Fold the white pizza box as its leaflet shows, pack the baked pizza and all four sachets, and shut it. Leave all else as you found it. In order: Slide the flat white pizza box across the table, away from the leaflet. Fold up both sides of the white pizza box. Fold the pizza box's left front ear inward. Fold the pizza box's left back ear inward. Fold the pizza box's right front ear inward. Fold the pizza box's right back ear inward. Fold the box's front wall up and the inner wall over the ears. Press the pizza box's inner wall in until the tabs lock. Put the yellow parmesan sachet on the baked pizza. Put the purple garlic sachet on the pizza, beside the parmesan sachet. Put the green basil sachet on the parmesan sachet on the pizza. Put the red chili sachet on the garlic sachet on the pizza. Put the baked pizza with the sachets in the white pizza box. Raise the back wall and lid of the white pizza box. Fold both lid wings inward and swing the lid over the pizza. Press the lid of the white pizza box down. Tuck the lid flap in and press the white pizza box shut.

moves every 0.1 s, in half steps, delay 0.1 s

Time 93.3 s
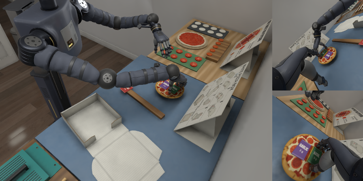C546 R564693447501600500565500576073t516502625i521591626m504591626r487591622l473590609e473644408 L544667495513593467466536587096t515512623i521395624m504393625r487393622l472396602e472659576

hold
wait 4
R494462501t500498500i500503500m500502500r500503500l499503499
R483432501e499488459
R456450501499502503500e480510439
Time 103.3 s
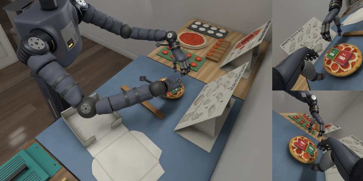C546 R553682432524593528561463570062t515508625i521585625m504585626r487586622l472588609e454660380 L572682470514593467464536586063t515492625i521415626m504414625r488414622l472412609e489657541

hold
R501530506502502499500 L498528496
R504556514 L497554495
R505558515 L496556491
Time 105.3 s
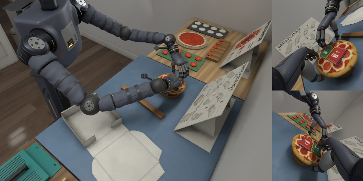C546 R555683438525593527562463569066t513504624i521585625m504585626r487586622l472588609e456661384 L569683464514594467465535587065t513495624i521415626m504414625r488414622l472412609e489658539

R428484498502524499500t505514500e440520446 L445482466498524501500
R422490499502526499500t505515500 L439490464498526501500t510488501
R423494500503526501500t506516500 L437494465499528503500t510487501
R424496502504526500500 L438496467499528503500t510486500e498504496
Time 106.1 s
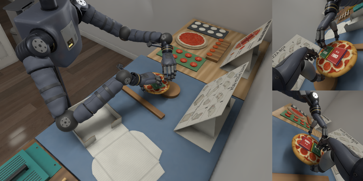C546 R525679435533593517583463542066t513504624i521585625m504585626r487586622l472588609e431671369 L547679453502594465498535594066t513495624i521415626m504414625r488414622l472412609e488660539

R427494499502528499500 L435496464499528503500
R433494498502526499500t507520499 L440496466499524503500t512483499
R458496500502516499500t507520499 L460496476499514503500t512483499
Rt507521499 L481498487
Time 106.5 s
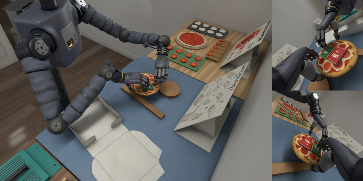C546 R509678433536593510589463525065t515506624i521585625m504585626r487586622l472588609e419677370 L535678447495594466517535592064t514494624i521415626m504414625r488414622l472412609e488661535

Rt506521499 L490498493497502503500t512484499
Rt506521499
Rt506522499
hold
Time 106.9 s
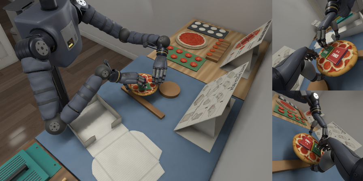C546 R507678433535593509590463523064t515506624i521585625m504585626r487586622l472588609e418678370 L534678446493594465519535592063t514492624i521415626m504414625r488414622l472412609e488661535

Lt513484499
B500500499
B499500498
Rt506522498 B499500496
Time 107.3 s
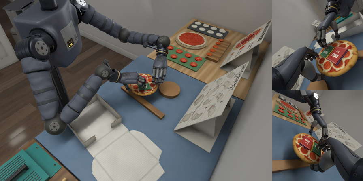C546 R507678433535593509590463523063t515507624i521585625m504585626r487586622l472588609e418678370 L533678446493594465520535592063t514492624i521415626m504414625r488414622l472412609e488661535

B498500494
B498500492
Rt505522498 B497500492
B497500490
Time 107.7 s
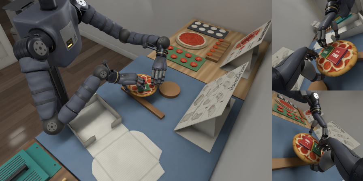C546 R505678431535593509591463522063t515507624i521585625m504585626r487586622l472588609e415678369 L532678444493594466521535591063t514492624i521415626m504414625r488414622l472412609e488661533

Lt513483499 B496500489
Rt506522498 B496500488
B495500487
B495500485
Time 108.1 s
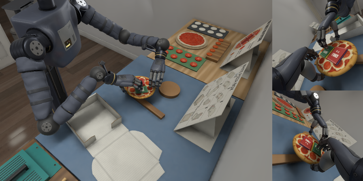C546 R502678427536593507591463518063t514508624i521585625m504585626r487586622l472588609e409678369 L529678439492594466524535590063t515492624i521415626m504414625r488414622l472412609e488661530

Lt514483499 B495500485
B495500484
Rt507523498 B495500483
B494500483
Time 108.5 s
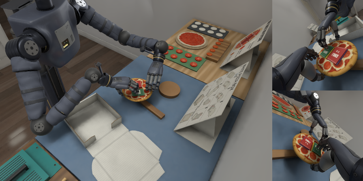C546 R497678422536593506592463514063t514508624i521585625m504585626r487586622l472588609e402678369 L525678433490594466529535589063t515492624i521415626m504414625r488414622l472412609e488661526

B494500483
B494500484
B495500483
B495500483
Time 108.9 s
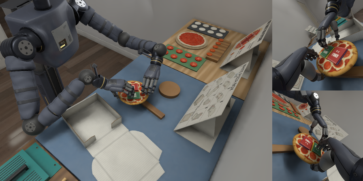C546 R491678417536593504593463509063t514508624i521585625m504585626r487586622l472588609e394678369 L520678427488594467533535587063t515493624i521415626m504414625r488414622l472412609e488661521

B495500484
Rt508523498 B495500485
Lt512482499 B495500485
Lt512482498 B496500486
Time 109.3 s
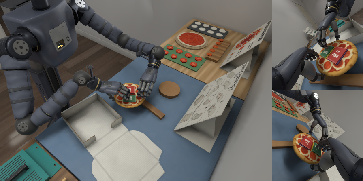C546 R486678413536593502593464505063t515508624i521585625m504585626r487586622l472588609e386678369 L515678421487594468538535586063t515493624i521415626m504414625r488414622l472412609e488661517

B496500488
B497500489
B497500490
B498500492
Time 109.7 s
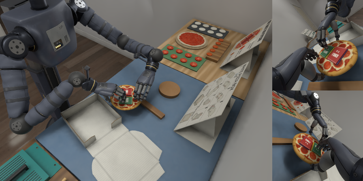C546 R481678410536593501593464501063t515508624i521585625m504585626r487586622l472588609e380678370 L511678417485594468541535584062t515492624i521415626m504414625r488414622l472412609e488661513

B498500493
B498500495
B499500497
hold
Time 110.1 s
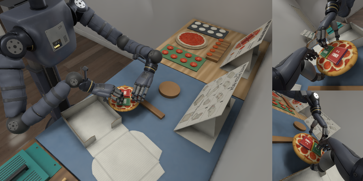C546 R479678408536593500593464499063t515508624i521585625m504585626r487586622l472588609e377678370 L509678414485594468543535583062t515492624i521415626m504414625r488414622l472412609e487661512

Lt512483499 B500500498
B499500497
B499500496
L487498495 B498500494
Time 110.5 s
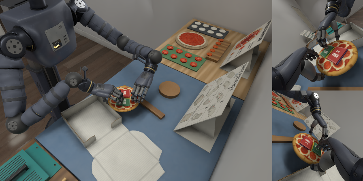C546 R479679408536593500593464499063t515508624i521585625m504585626r487586622l472588609e376678370 L508678414485594468543535583062t515492624i521415626m504414625r488414622l472412609e487661511

B497500492
Rt506523498 B497500491
B497500491
B496500489
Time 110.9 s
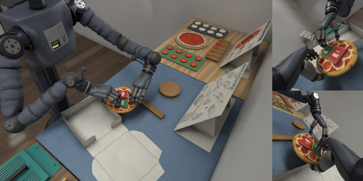C546 R476678406536593499593464497063t515508624i521585625m504585626r487586622l472588609e373678371 L505678412484594469545535582063t515492624i521415626m504414625r488414622l472412609e487661509

B496500487
B496500486
B495500485
B495500485
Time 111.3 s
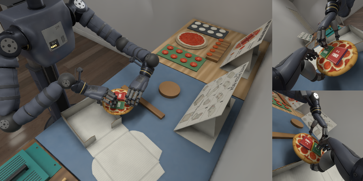C546 R471678403536593497593464493062t515508624i521585625m504585626r487586622l472588609e367678372 L501678407483594469548535580063t515492624i521415626m504414625r488414622l472412609e486661506

B495500484
B494500483
B494500483
B494500483
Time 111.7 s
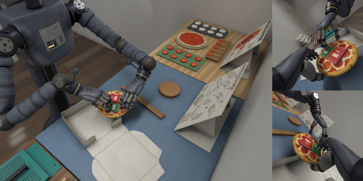C546 R465678400536593496592464488062t515508624i521585625m504585626r487586622l472588609e359678374 L495678402481594470552535578063t515492624i521415626m504414625r488414622l472412609e485661501

B494500483
Lt511483499 B495500483
B495500484
B495500484
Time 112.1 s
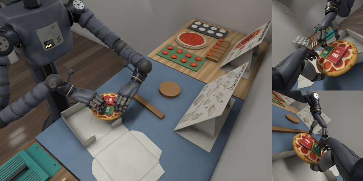C546 R458678397536593494592463484062t515508624i521585625m504585626r487586622l472588609e351678376 L488678398480594471556535575063t515492624i521415626m504414625r488414622l472412609e484661497

B495500484
B495500485
B495500486
B496500488
